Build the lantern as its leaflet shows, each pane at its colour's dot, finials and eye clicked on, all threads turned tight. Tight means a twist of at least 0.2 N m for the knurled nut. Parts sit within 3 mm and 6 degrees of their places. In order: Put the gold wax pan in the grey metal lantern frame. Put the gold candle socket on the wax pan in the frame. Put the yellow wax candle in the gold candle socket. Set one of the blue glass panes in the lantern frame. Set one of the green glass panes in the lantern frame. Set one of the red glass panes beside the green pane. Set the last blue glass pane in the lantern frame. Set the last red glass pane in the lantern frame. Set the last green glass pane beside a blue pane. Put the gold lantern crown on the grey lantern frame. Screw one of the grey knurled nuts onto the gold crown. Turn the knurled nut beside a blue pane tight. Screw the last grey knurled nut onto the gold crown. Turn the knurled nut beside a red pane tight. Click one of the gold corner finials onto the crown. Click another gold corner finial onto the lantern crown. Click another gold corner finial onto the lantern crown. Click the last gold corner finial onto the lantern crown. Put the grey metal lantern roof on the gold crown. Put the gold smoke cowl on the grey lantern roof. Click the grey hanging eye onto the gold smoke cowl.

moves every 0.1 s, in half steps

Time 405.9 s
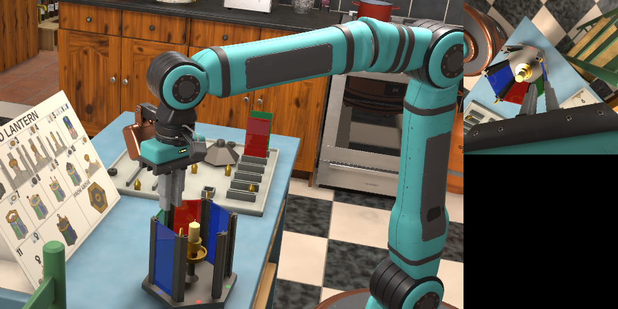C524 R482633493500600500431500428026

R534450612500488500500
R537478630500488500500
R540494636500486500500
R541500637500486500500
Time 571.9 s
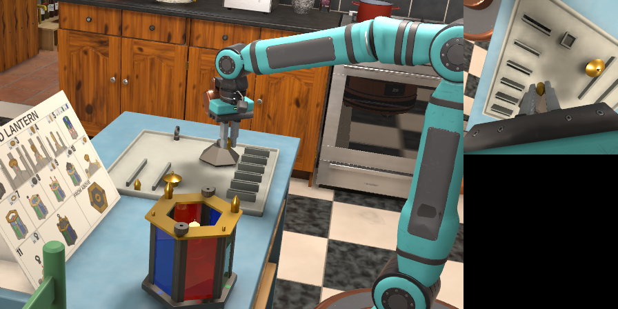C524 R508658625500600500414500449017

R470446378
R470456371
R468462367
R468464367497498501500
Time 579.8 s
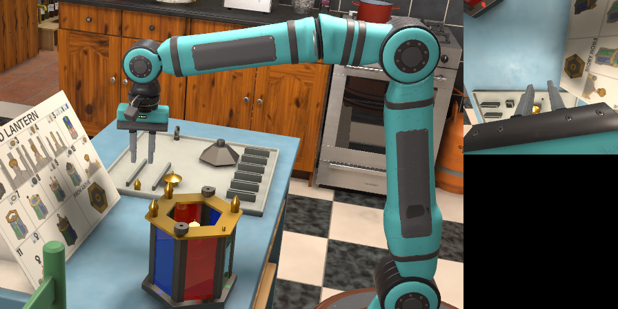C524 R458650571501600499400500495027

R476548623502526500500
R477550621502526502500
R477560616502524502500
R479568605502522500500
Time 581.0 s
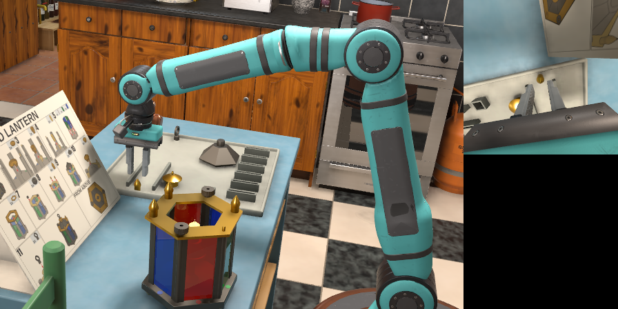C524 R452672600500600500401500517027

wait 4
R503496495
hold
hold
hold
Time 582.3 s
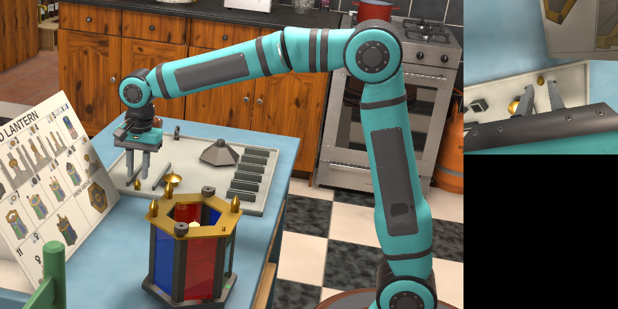C524 R452675599500600500401500517027

R502544498
R502534498
R502522500
R502512500
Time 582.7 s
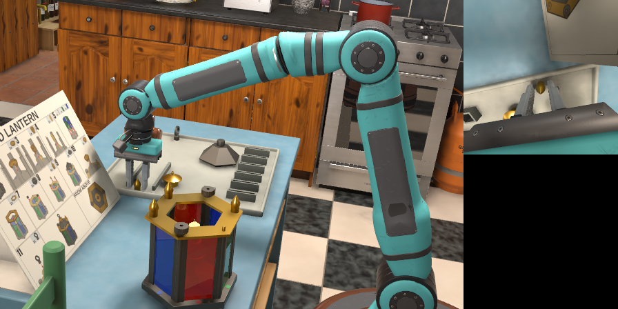C524 R452682599500600500401500517027

hold
hold
R502496498500500500473
hold
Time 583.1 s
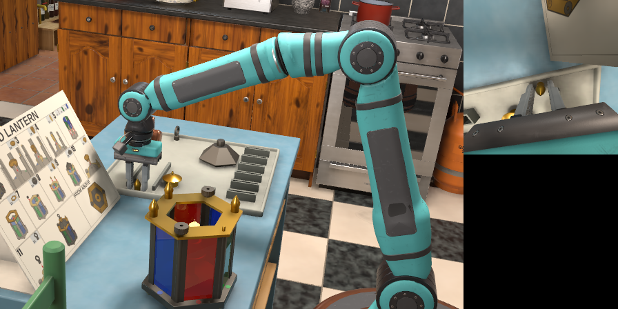C524 R452682599500600500401500517024

hold
R502498500
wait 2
R502478500
R502458498
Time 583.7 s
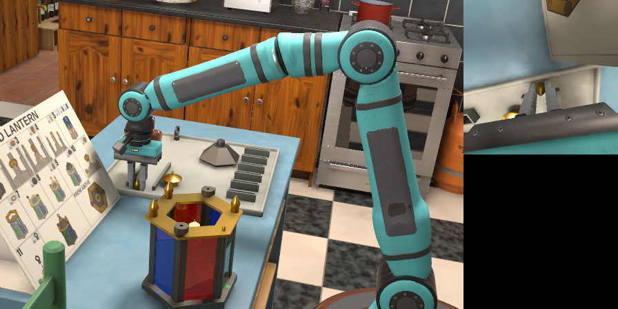C524 R452682599501600500401501517017

R502430498
R503410495
R511394480
R522390460
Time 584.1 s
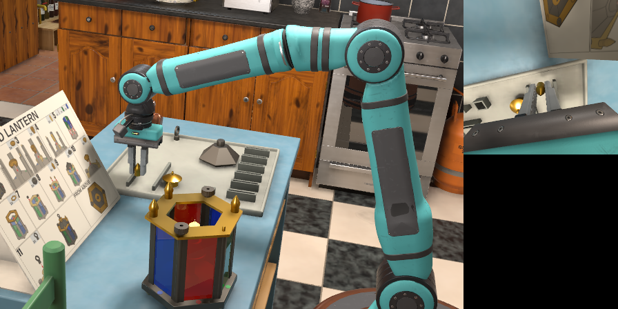C524 R452669599500600500401500517017

R535402431
R545422409500498500500
R553440394
R558450385
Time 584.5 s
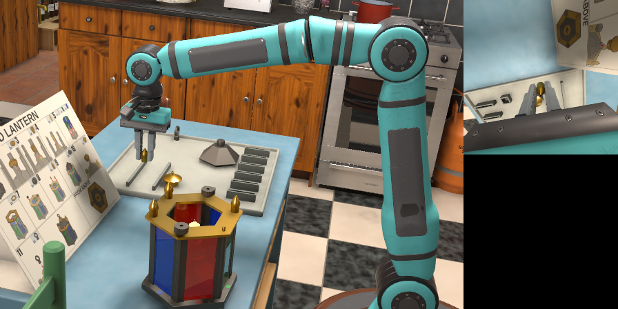C524 R459655585500600501401500516017

R560458383498498500500
R560460383
R560460383498498500500
R558460382
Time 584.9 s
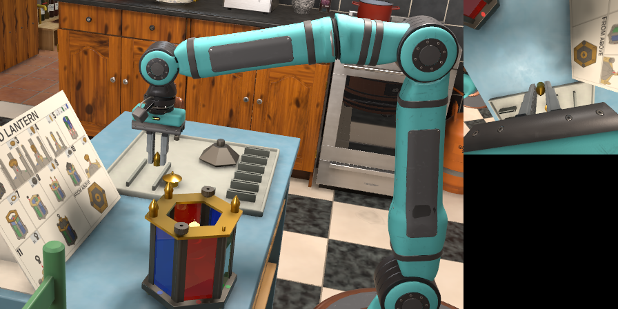C524 R469648566500600500401500515017

R559460382500498498500
R559462382500498498500
R559462382
R560460382498498500500
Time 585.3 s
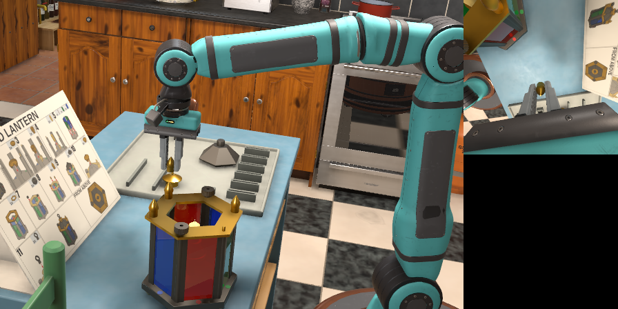C524 R478642546500600501401500514017

R560460382
R560460382498496500500
R558460383
R559462381
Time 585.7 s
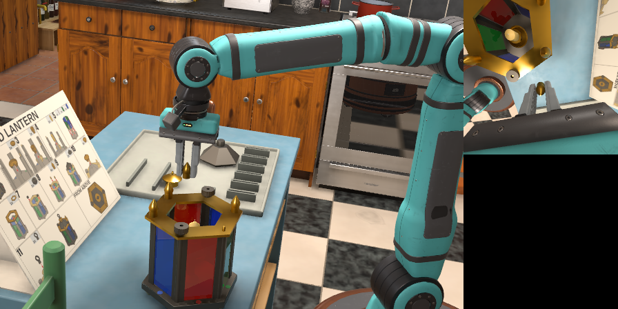C524 R488635526500600501401500513017

R559460381498498498500
R560460382
R558462382498498498500
R558468382
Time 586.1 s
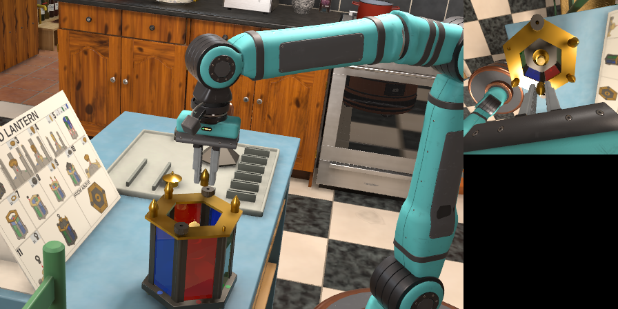C524 R497629507500600501401500512017

R557486384
R554508395498498498500
R538534425
R520548460
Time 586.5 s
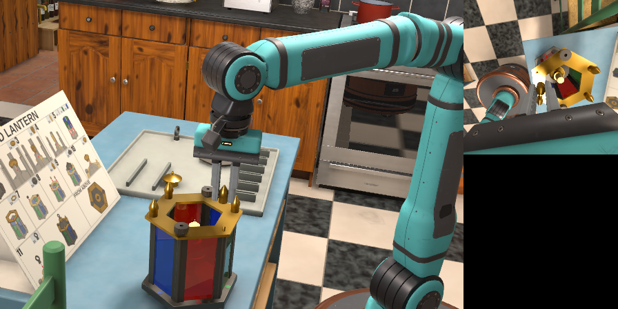C524 R506629489500600501401500511017

R506548485
R502536498500500500500
R502522502
hold
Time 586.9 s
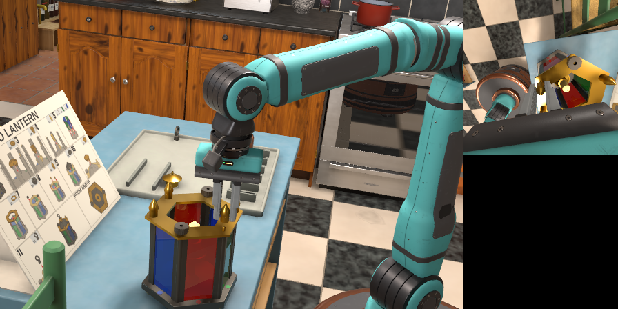C524 R507636487501600500401501511017

R502504502
hold
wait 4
R500498502
R500498504
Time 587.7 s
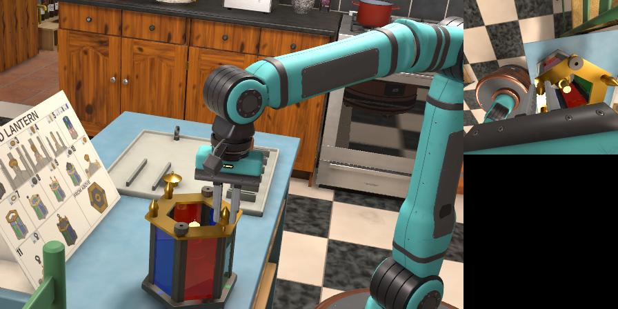C524 R507637487501600500401501511017

hold
hold
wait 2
R502500502
R502504502
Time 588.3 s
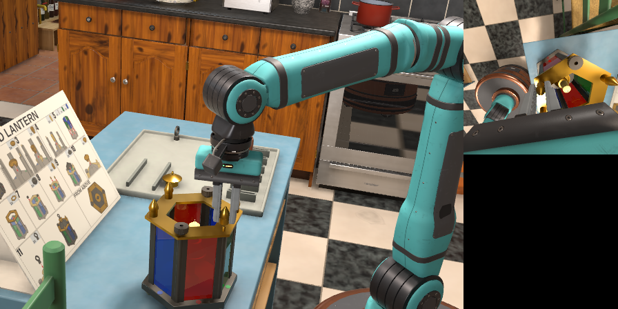C524 R507637487501600500401501511017

R502508502
R502510502
R502510502
R502510502
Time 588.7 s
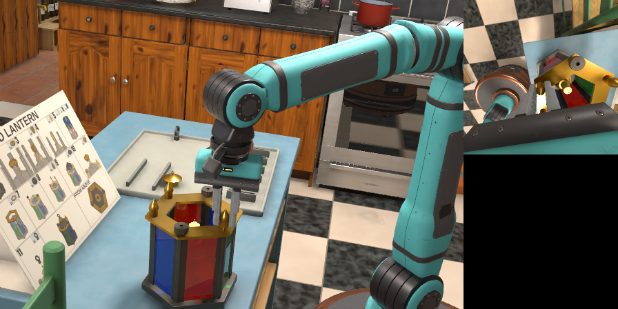C524 R507639487501600500401501511017

R502510502
R502510502
R500508502
R500508502
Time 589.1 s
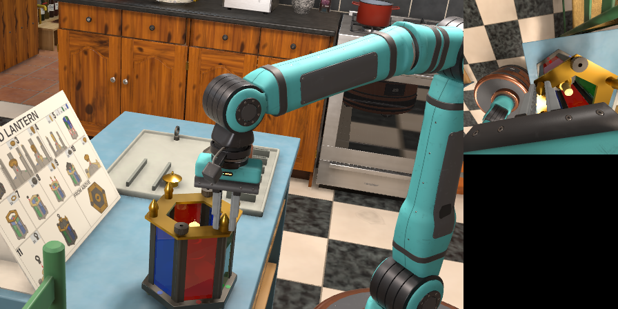C524 R507641487501600500401501511017

R500512502
R500514502
hold
R502514502
R502514502500500500500
hold
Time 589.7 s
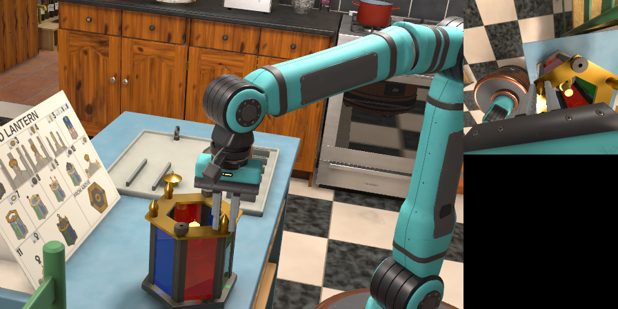C524 R507641487500600500401501511017

hold
R502506504
R502500504500500500513
R502498504
hold
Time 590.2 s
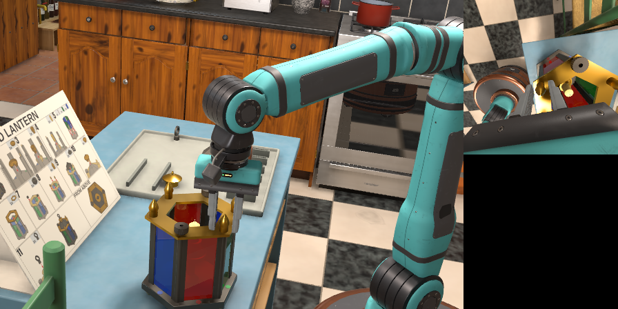C524 R507642488501600500401501511030

R502494502
hold
hold
hold
R502478502
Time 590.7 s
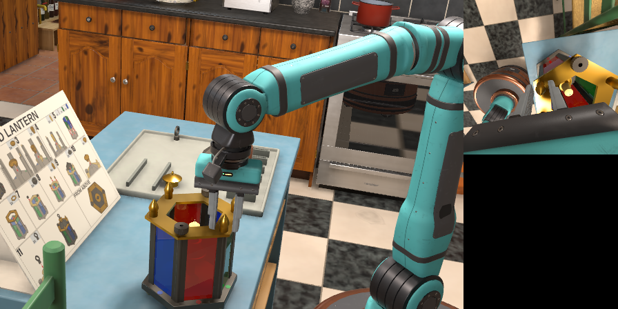C524 R507641488501600500401501511030

R502458502
R502430502
R501412508500500500505
R500412536
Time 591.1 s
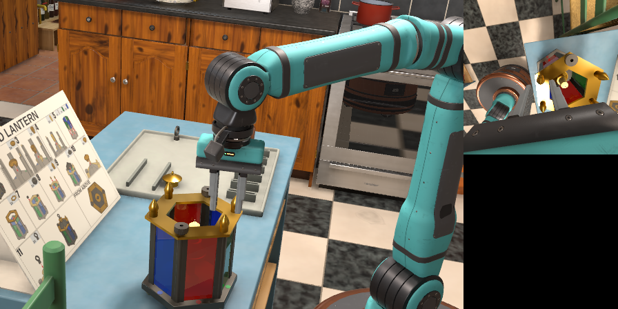C524 R507630488501600500401501511035

R499426570
R501458604
R499486625500502500500
R500510635
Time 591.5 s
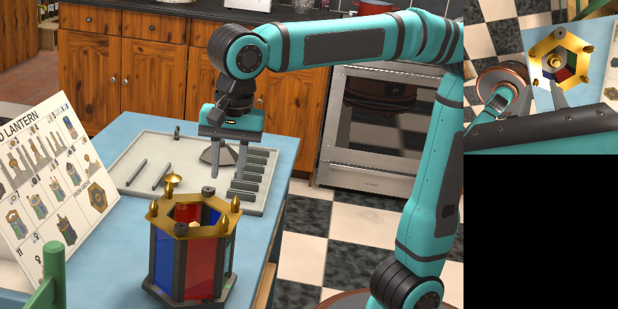C524 R506623505501600499401501511035

R499520637
R500524639
R500526637
R500526639502502502500
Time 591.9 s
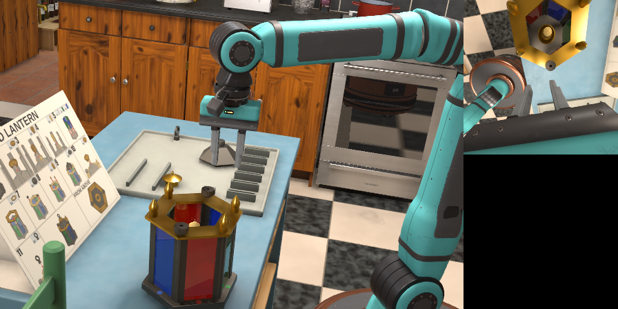C524 R506627528501600499401501512035

R500526637
R498526639
R499526637502502500500
R499526637
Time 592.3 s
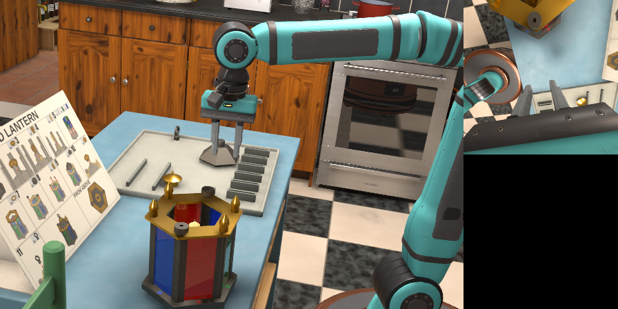C524 R505632551501600499401501513035

R499528637
R500528639502502502500
R500526639
R500526637
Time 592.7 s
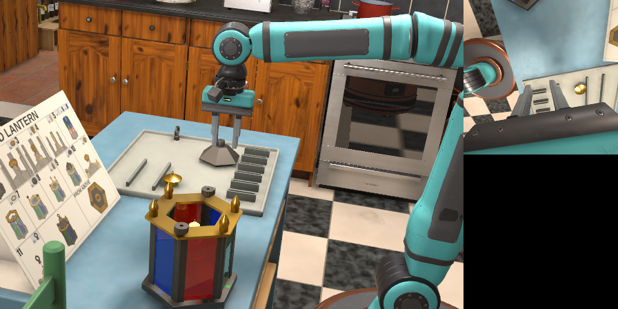C524 R505636571500600499401501514035

R498526637
R499528637502502500500
R499526637
R499526637
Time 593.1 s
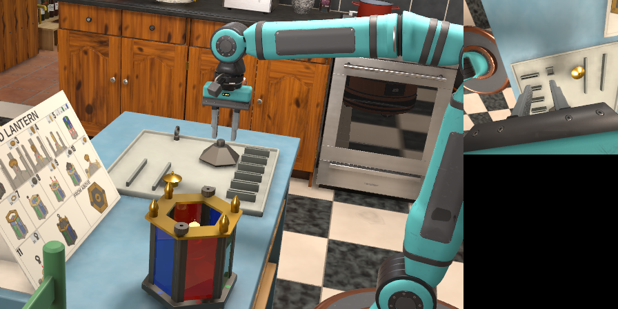C524 R505641596500600498401501514035

R499526637
R500526637504502499500
R500528637
R500526637
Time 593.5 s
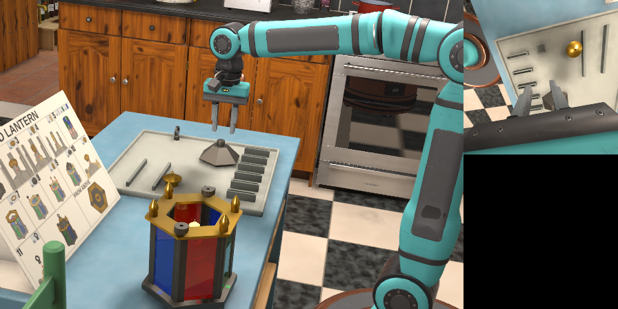C524 R504645619501600499401501515035

R499528638502502502500
R499528638
R499530636
R499540632502502500500
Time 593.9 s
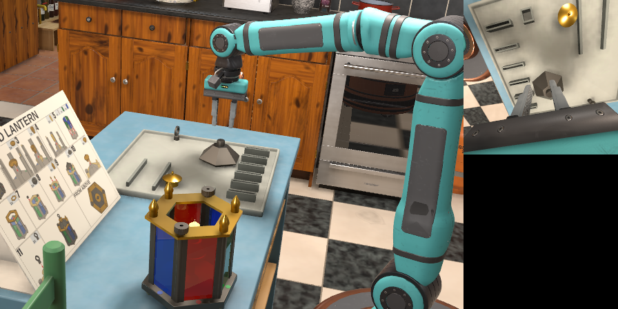C524 R504650642500600499401500516035

R499552622
R501560593
R502560561
R503548528
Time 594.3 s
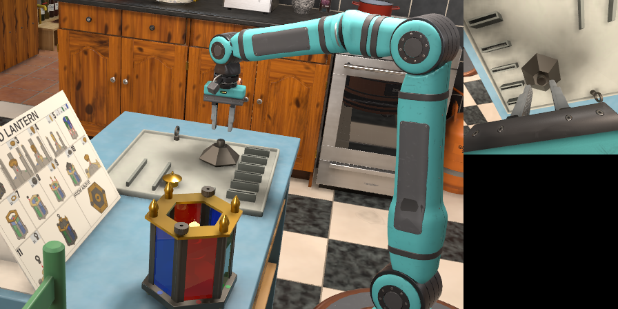C524 R504660657500600499401500517035

R500536512
R500520502
R500510500
R502504500
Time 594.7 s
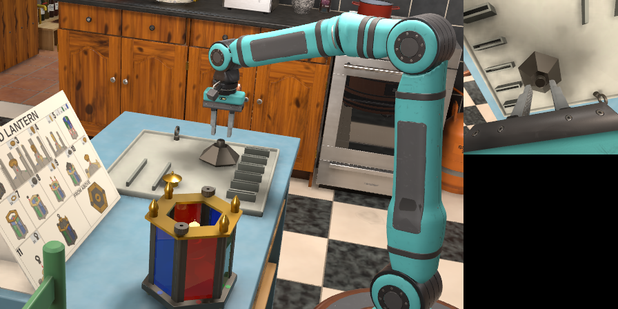C524 R503664658500600500401500517035

hold
hold
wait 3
R501496496
hold
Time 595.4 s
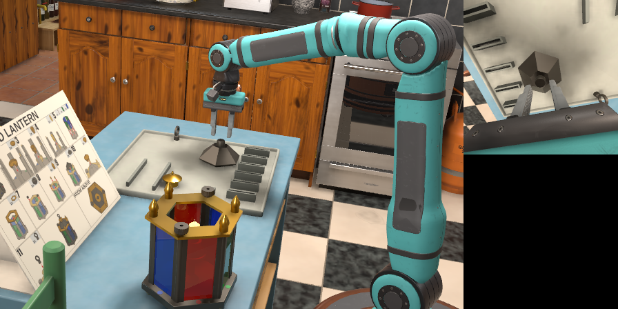C524 R503664658500600500401500517035

hold
hold
R502498498
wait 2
R504504497
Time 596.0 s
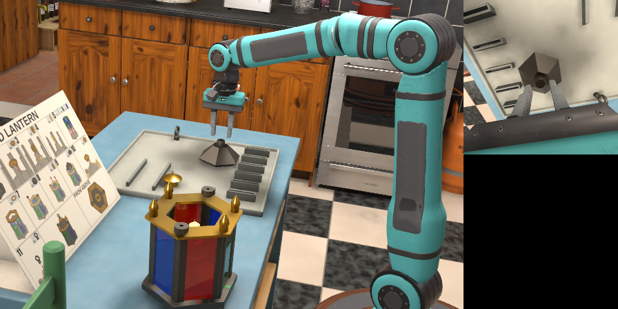C524 R503664658500600500401500517035

R504512497
R504522497
R504528499
R502528500
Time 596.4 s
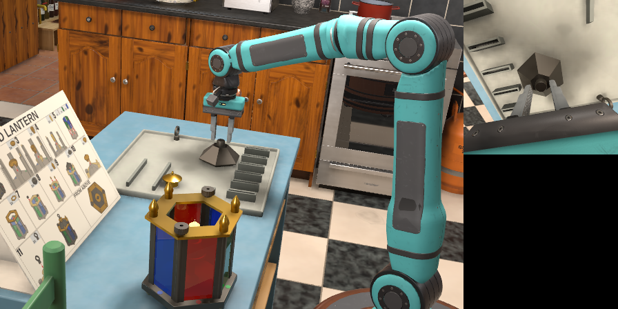C524 R504668658500600500401500517035

R502522500
R502514498
hold
hold
